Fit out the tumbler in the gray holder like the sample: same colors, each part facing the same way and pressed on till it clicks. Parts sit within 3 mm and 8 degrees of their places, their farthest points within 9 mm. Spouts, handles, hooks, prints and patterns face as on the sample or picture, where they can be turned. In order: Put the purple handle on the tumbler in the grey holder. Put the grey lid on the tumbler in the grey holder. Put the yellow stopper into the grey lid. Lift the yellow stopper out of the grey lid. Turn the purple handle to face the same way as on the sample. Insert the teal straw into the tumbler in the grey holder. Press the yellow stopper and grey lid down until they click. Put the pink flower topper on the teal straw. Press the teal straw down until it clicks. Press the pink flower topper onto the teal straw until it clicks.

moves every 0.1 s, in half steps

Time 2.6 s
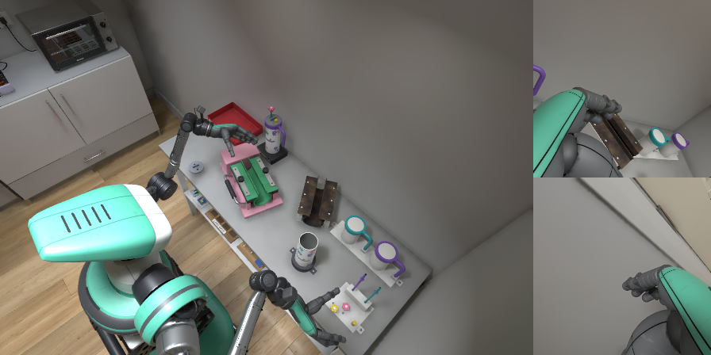C553 R543711301594528520506543410096t515488623i521606624m504606625r487607622l472604602e461699242 L478713447563535431429491430096t515512623i521394624m504394625r487393622l472396602e389767440

hold
R498494499 L498494499
R497482497e493476499 L497480497e494480501
R497468497501500498500e491454498 L497464497501500498500e488462498
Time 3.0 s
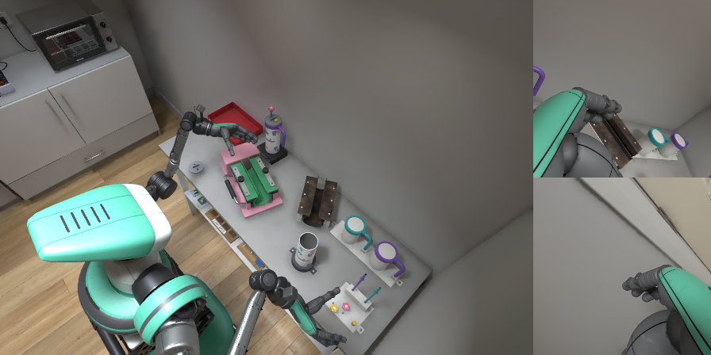C553 R543708301594528520506543410096t515488623i521606624m504606625r487607622l472604602e460697242 L478711447563535431429491430096t515512623i521394624m504394625r487393622l472396602e389765440

R497452497e493440497 L497450497e485446496
R497446497e497440497 L497448497e488442496
R498446499e498442499 L498444499e490440497
R500452500e501448498 L500452500e491446495
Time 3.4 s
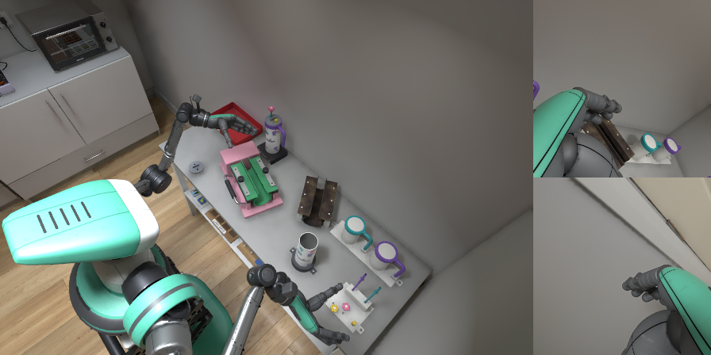C553 R543697300594527520506544410096t515488623i521606624m504606625r487607622l472604602e459685241 L477699446564535431429492430096t515512623i521394624m504394625r487393622l472396602e386753440

R502458501e504452498 L502460501e491450492
R502460501e504452498 L502462501e491452492
R500460500e504452498 L500460500e491452492
R500458500e503452500 L499458502e492452494
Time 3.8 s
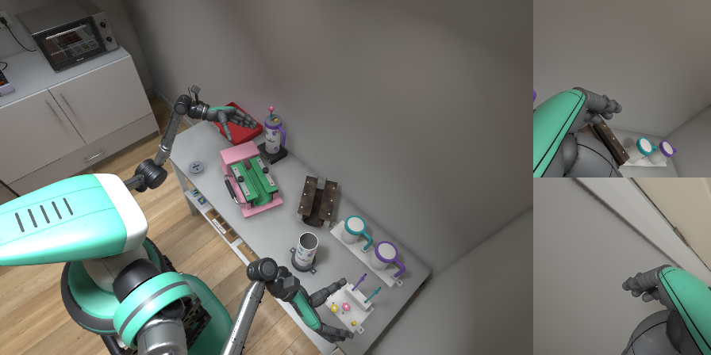C553 R543688300594527520506544410096t515488623i521606624m504606625r487607622l472604602e460675241 L477691447563535431429492430096t515512623i521394624m504394625r487393622l472396602e385743438

R500458500e503452500 L499460502e492452494
R500460503e503452500 L502460501e492452494
R500460503e503452500 L502462501e492452494
R502462501e502450501 L502464501e492454494
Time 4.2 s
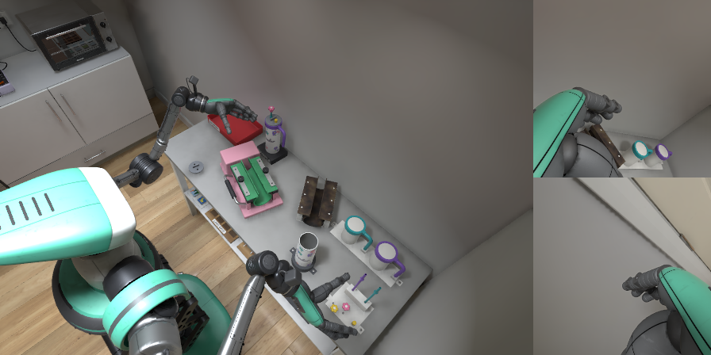C553 R543680301594528520506544410096t515488623i521606624m504606625r487607622l472604602e460665241 L478682447563535431429492430096t515512623i521394624m504394625r487393622l472396602e383732437

R502468501e502452501 L502470501499500502500e491458492
R502480501499500502500e502462501 L502482501e492472494
R502494501 L502496501
hold
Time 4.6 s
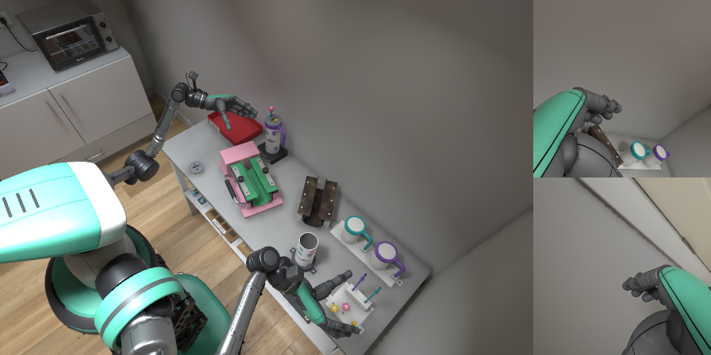C553 R543677301594528520506543410096t515488623i521606624m504606625r487607622l472604602e461657241 L478680447563535431429491430096t515512623i521394624m504394625r487393622l472396602e382726436

hold
hold
hold
E498505
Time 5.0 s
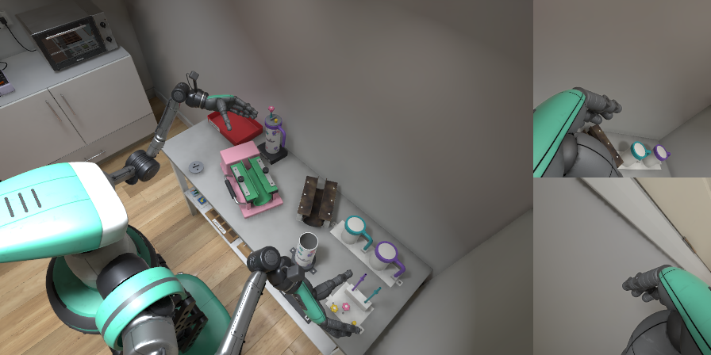C553 R543677301594528520506543410096t515488623i521606624m504606625r487607622l472604602e461658241 L478679447563535431429491430096t515512623i521394624m504394625r487393622l472396602e382726436

E490523
E480546
E474560
E478552
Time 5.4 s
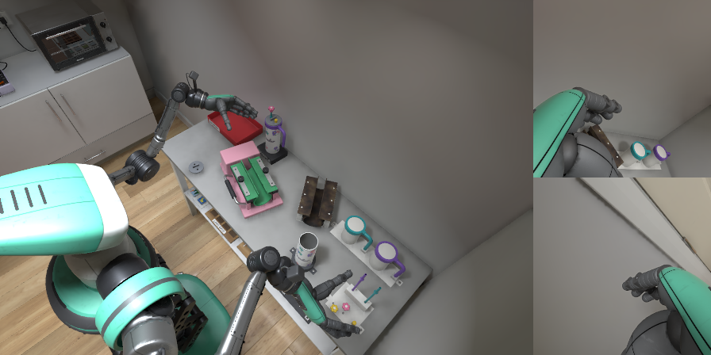C553 R543677301594528520506543410096t515488623i521606624m504606625r487607622l472604602e461658241 L478679447563535431429491430096t515512623i521394624m504394625r487393622l472396602e382726436

hold
hold
hold
hold
hold
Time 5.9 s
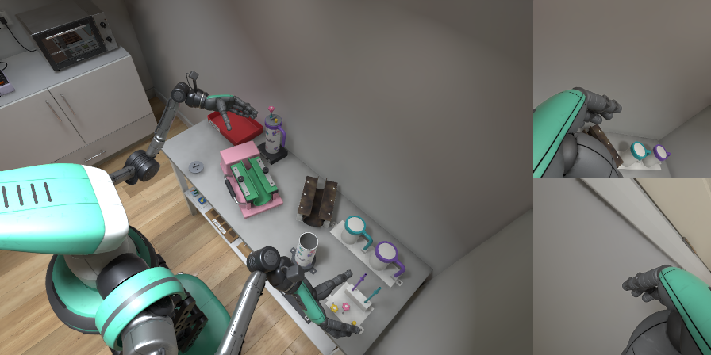C553 R543676301594528520506543410096t515488623i521606624m504606625r487607622l472604602e461658241 L478679447563535431429491430096t515512623i521394624m504394625r487393622l472396602e382726436

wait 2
R500500500
R504506505506498502500
R511518512518496505500
R519530522530494510500e512518496
R525540531540494512500e516522498
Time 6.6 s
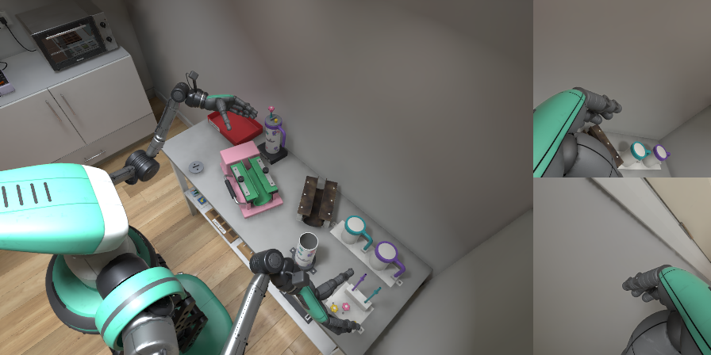C553 R545680304592529526506554416096t515488623i521606624m504606625r487607622l472604602e462660241 L478679447563535431429491430096t515512623i521394624m504394625r487393622l472396602e382726436

R530548543551492516500e523532501
R531554558564492520500e528546497
R533554574576492523500e532550502
R534552588585494526500e536556504
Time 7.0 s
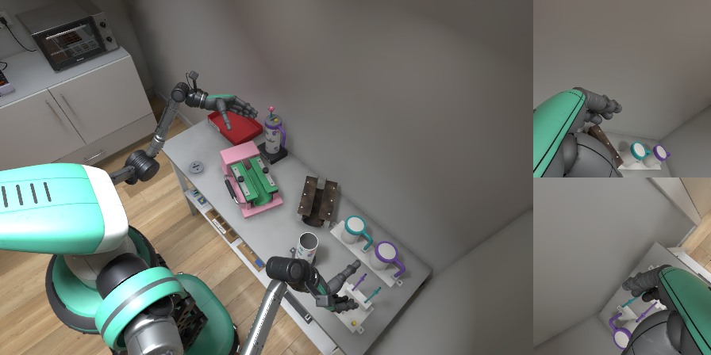C553 R552691316587526542500585447096t515488623i521606624m504606625r487607622l472604602e468669240 L478679447563535431429491430096t515512623i521394624m504394625r487393622l472396602e382726436

R531546603594496532500
R531534615603500536500
R531522622609504542500
R533506626613508547500
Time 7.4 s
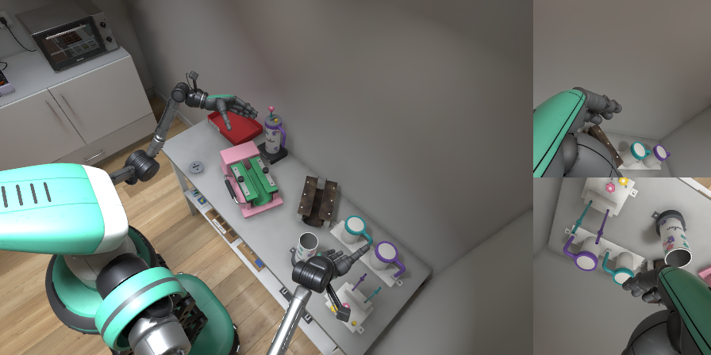C553 R558698340582511556476596516096t515488623i521606624m504606625r487607622l472604602e477682244 L478679447563535431429491430096t515512623i521394624m504394625r487393622l472396602e382726436

R537492624617512551500
R542482620616516556500e549566553
R548478610613518561500e547560564
R553474603612520563500e544552571
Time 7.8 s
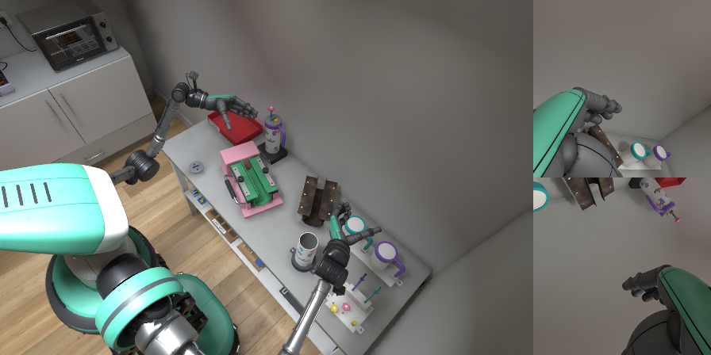C553 R567694364586501550453538580096t515488623i521606624m504606625r487607622l472604602e488696256 L478679447563535431429491430096t515512623i521394624m504394625r487393622l472396602e382726436

R557482592605522565500e540548578
R560486581601524565500
R558496573593526562500
R553508565585528560500e526524588
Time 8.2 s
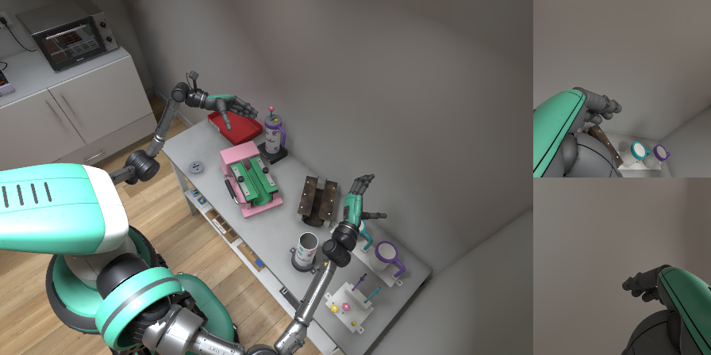C553 R580693381591512539470455584096t515488623i521606624m504606625r487607622l472604602e495705273 L478679447563535431429491430096t515512623i521394624m504394625r487393622l472396602e382726436

R546516558579528555500e522514588
R539522551572530551500e516510586
R531526544563530546500e510508585
R521528537553528539500e505502577
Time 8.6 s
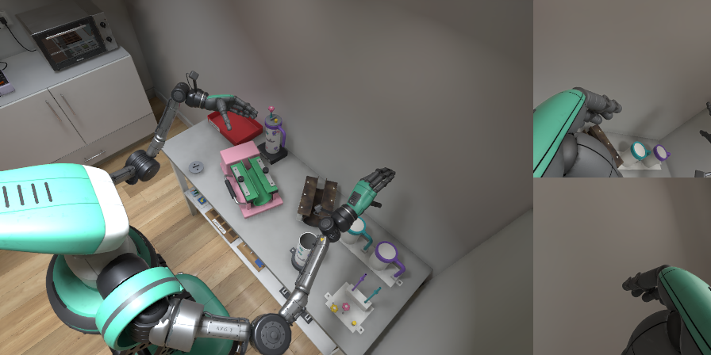C553 R589698392590529531510415551096t515488623i521606624m504606625r487607622l472604602e499707291 L478679447563535431429491430096t515512623i521394624m504394625r487393622l472396602e382726436

R513526532547526535500e502498570
R505524525539526528500e500496562
R501520520533524523500e497496553
R500514514525520516500e497494546
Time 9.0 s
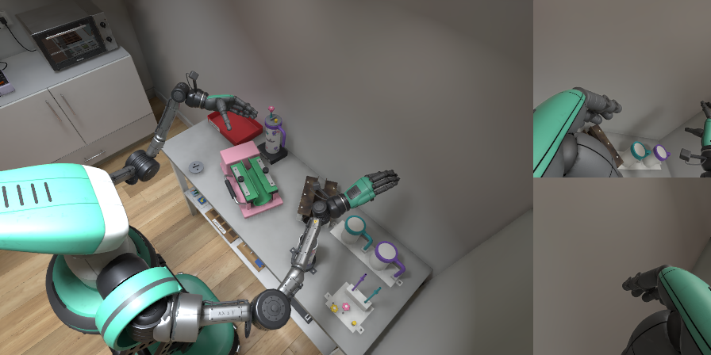C553 R590704397588540525536409520096t515488623i521606624m504606625r487607622l472604602e499707304 L478679447563535431429491430096t515512623i521394624m504394625r487393622l472396602e382726436

R498510511518516512500e496494536
R497508505513512509500e496496524
R498506503e499498513
hold
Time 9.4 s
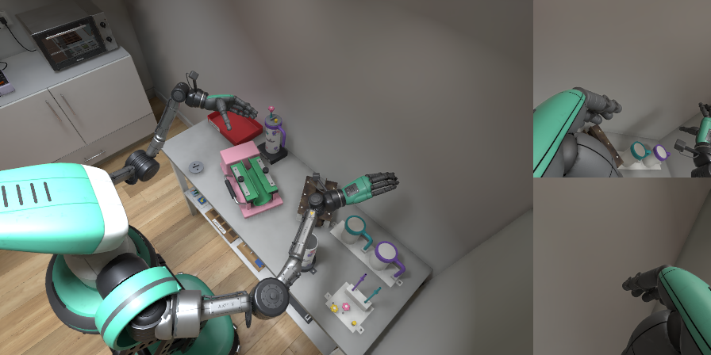C553 R590706399587544522543410507096t515488623i521606624m504606625r487607622l472604602e498706309 L478679447563535431429491430096t515512623i521394624m504394625r487393622l472396602e382726436

R499500502500500500500
hold
hold
R498504496500500504500
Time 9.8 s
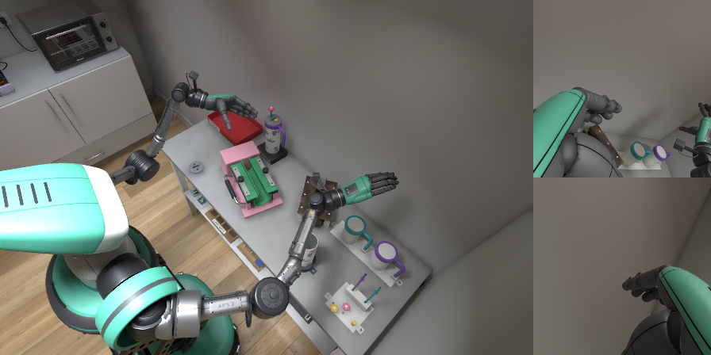C553 R590706399587544522544410507096t515488623i521606624m504606625r487607622l472604602e498706310 L478679447563535431429491430096t515512623i521394624m504394625r487393622l472396602e382726436

R497510493500498507500
R495522490503496514500
R494534484503494521500
R492548478503492528500
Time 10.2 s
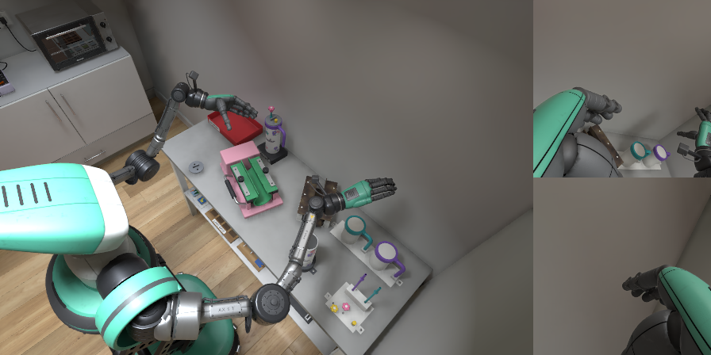C553 R589712397580554526554416507096t515488623i521606624m504606625r487607622l472604602e499707306 L478679447563535431429491430096t515512623i521394624m504394625r487393622l472396602e382726436

R492556476503490533500
R490560475503490535500
R490560472504490538500
R491560473504490538500e500494460
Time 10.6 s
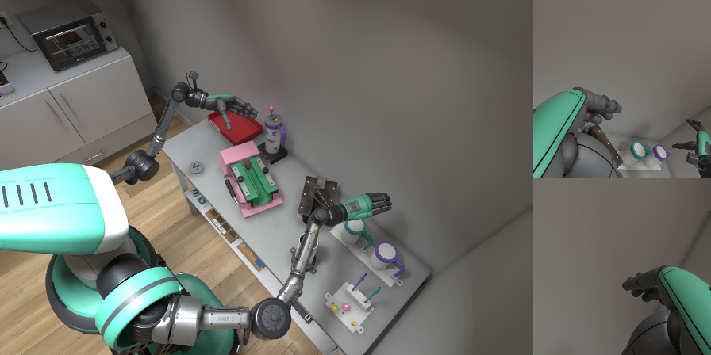C553 R586725391562572533573432510096t515488623i521606624m504606625r487607622l472604602e499708298 L478679447563535431429491430096t515512623i521394624m504394625r487393622l472396602e382726436

R491562473502488537500e501492465
R490562475503488535500e501494469
R490564475505490537500
R491562473504490538500
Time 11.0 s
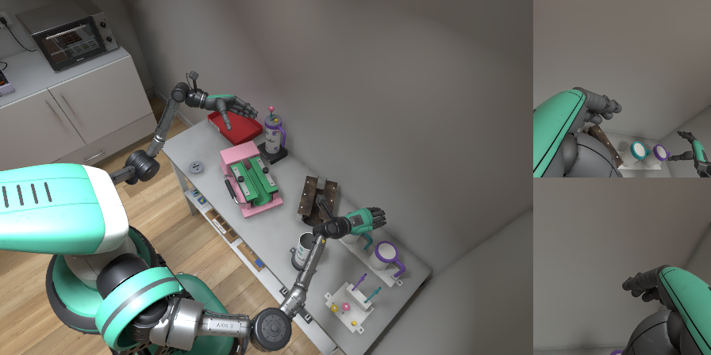C553 R583739386538584539587453515096t515488623i521606624m504606625r487607622l472604602e499707291 L478679447563535431429491430096t515512623i521394624m504394625r487393622l472396602e382726436

R491562473502490537500
R493564474502490537500
R493566474504490538500
R491564473505490537500
